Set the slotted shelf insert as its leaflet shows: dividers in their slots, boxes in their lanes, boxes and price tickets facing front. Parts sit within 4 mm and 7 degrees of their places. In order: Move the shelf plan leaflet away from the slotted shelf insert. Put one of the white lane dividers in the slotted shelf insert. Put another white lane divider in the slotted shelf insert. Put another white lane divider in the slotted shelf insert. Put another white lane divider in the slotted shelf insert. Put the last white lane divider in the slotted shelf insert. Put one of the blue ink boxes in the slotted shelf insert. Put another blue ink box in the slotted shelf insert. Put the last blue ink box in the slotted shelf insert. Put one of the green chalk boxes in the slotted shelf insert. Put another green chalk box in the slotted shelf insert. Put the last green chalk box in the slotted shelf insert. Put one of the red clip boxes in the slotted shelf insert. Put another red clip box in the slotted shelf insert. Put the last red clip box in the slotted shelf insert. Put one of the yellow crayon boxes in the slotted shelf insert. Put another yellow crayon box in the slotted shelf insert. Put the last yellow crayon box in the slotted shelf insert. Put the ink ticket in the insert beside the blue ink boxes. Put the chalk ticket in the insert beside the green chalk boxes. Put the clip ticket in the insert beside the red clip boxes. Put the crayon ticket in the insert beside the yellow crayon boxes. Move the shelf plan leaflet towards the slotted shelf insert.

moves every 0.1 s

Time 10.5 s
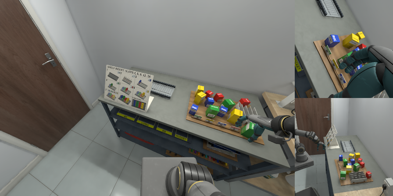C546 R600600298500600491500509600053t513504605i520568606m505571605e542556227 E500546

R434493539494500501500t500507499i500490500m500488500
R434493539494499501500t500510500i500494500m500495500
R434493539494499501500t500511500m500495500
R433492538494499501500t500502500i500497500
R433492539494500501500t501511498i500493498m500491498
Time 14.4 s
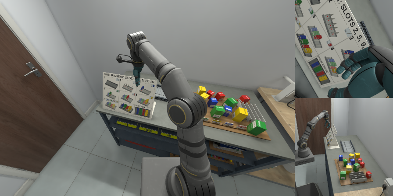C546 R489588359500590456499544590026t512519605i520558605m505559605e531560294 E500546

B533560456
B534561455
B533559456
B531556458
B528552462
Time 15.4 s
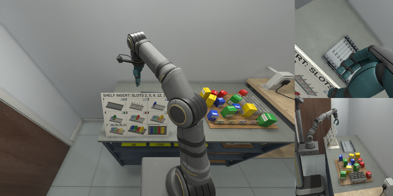C546 R490588359501590456499544590026t512519605i520558605m505559605e532560293 E500546

hold
hold
R501499499
hold
hold
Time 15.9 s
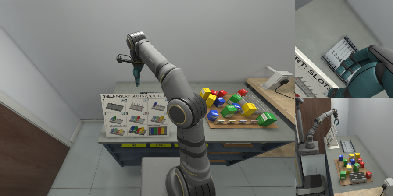C546 R489588359501590456499544590026t512519605i520558605m505559605e531560293 E500546

hold
R499512504
R496524508
R495530510
R496526509
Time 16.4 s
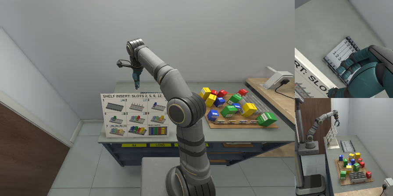C546 R488596362501590456499544590026t512519605i520558605m505559605e531561294 E500546

R498516505
R500507502
hold
hold
R502509496500499500500
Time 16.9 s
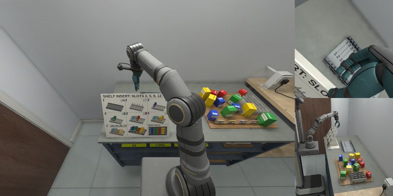C546 R487599363501590456499544590026t512519605i520558605m505559605e531561295 E500546

R503518491500498500500
R503525486
R502524485
R502516490
hold
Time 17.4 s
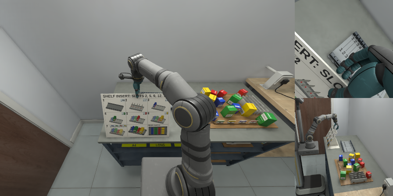C546 R488609357501590456498544590026t512519605i520558605m505559605e534557289 E500546

R501501499
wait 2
Rt500505500i500497500m500497500
Rt500507500i500495500m500495500
Ri500495500m500495500
Rt500506500i500495500m500495500
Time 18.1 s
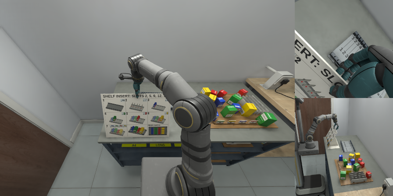C546 R488609357501590456498544590017t513525605i520554605m505555605e534557289 E500546

Rt500506500i500495500m500495500
Rt500506500i500495500m500495500
Rt500501500i500494500m500494500
Rt500500499i500494500m500494500
Ri500494500m500494500
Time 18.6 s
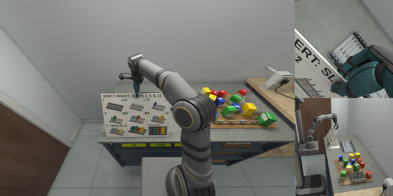C546 R488609357501590456498544590006t513528605i520547606m505547606e534557289 E500546

Rt500506498i500498499m500499499
Rt502516495i498495497m499496497
Rt503527489i497491495m499491494
Rt504531484i497486493m499487492
hold
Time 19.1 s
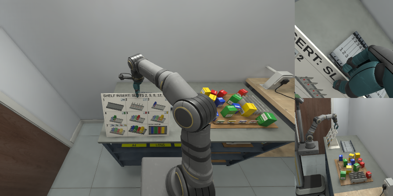C546 R488609357501590456498544590000t512534604i518544605m505544604e534557289 E500546

Ri498485492m499486491
hold
hold
R500498497502500501500
R500496493503500501500i495487493m499487492
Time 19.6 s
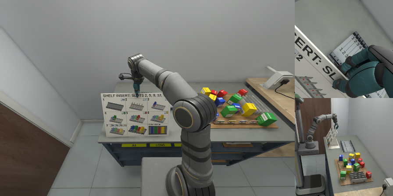C546 R488609357501590456498544590000t513534604i521543604m505544604e534557288 E500546

R501493487506501500500
R502490482508501500500
R502487477510500500500
R501486473511499501500
R501486471511499500500
